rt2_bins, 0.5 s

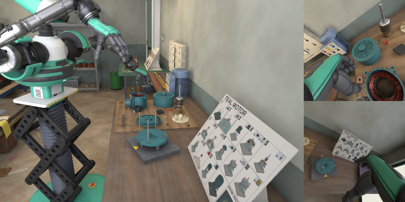R 461 -212 426, 0 0 -100, 100 0 0, 96, tips 15 -12 123, 21 106 124, 4 106 125, -13 107 122, -28 104 102. L 400 395 141, 0 -1 -100, -81 -59 1, 46, tips 15 -16 124, 21 -78 126, 4 -77 125, -12 -78 122, -28 -80 109. Base. Camera 782 -908 539, -22 91 -35, 97 24 0

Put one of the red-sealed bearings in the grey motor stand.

0 128 128 128 128 128 128 0 128 128 128 128 128 128 128 128 128 128 128 128 128 128 128 126 159 66 127 128 158 132 128 128 128 128 128 128 128 128 128 128 128 128 128 128 128 128 128 128
